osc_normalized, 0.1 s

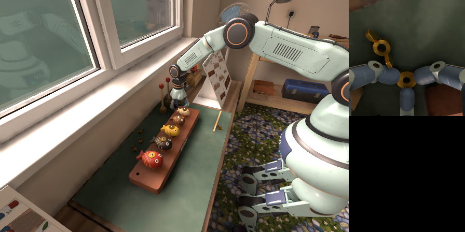R 591 -142 9, -1 1 -100, -65 76 1, 19, tips 0 -18 133, 15 9 133, -15 9 133. Base. Camera 296 598 592, 31 -71 -63, -92 -39 -1

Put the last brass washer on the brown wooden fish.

[0.000, 0.000, 0.000, 0.000, 0.000, 0.000, 0.94, 0.000, 0.000, 0.000, -0.010, -0.007, -0.005, 0.008, -0.005, -0.004, 0.000, 0.000, 0.000]
